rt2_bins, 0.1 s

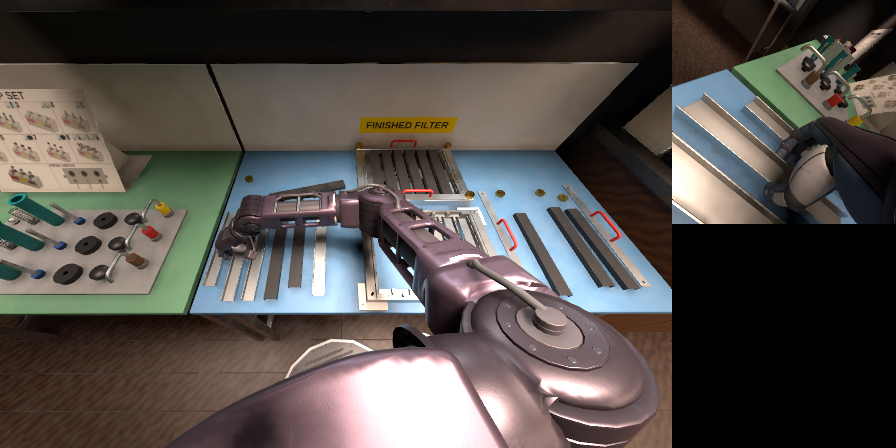R 466 134 17, 0 0 -100, 34 94 0, 27, tips 13 20 104, 20 59 105, 5 60 105, -8 34 52, -17 33 47. Base. Head -20 56. Camera 118 -25 575, 53 -19 -83, -34 -94 0

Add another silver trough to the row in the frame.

0 128 128 130 128 128 128 215 128 128 128 128 128 128 128 128 128 128 128 128 128 128 127 128 128 128 128 128
